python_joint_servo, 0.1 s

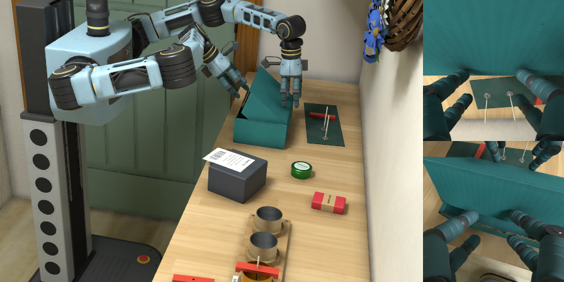R joints 105 -6 -91 96 -119 84 -1, 446 166 129, 66 19 -72, 29 -96 1, 37, tips 19 -26 131, 19 27 131, -19 26 131, -19 -26 131. L joints 114 22 -113 62 -69 83 124, 611 165 115, 13 0 -99, 2 100 0, 57, tips 19 36 131, 19 -37 131, -19 -36 131, -19 36 131. Torso joints 585. Base. Camera 673 -1438 785, -17 87 -47, 98 21 5
right.servo_j([1.834, -0.101, -1.583, 1.681, -2.081, 1.466, -0.023])
right.gripper.move(0.037)
right.move_thumb(0.019, -0.026, 0.131)
right.move_index(0.019, 0.027, 0.131)
right.move_middle(-0.019, 0.026, 0.131)
right.move_ring(-0.019, -0.026, 0.131)
left.servo_j([1.983, 0.391, -1.975, 1.074, -1.196, 1.447, 2.157])
left.gripper.move(0.057)
left.move_thumb(0.019, 0.036, 0.131)
left.move_index(0.019, -0.037, 0.131)
left.move_middle(-0.019, -0.036, 0.131)
left.move_ring(-0.019, 0.036, 0.131)
torso.move(0.585)
base.move(0.000, 0.000, 0.000)

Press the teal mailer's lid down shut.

right.servo_j([1.820, -0.099, -1.598, 1.684, -2.093, 1.453, -0.016])
right.gripper.move(0.039)
right.move_thumb(0.018, -0.025, 0.131)
right.move_index(0.019, 0.029, 0.132)
right.move_ring(-0.019, -0.025, 0.131)
left.servo_j([2.017, 0.434, -1.971, 1.165, -1.178, 1.487, 2.199])
left.gripper.move(0.056)
left.move_thumb(0.020, 0.036, 0.131)
left.move_index(0.019, -0.036, 0.131)
left.move_middle(-0.019, -0.037, 0.131)
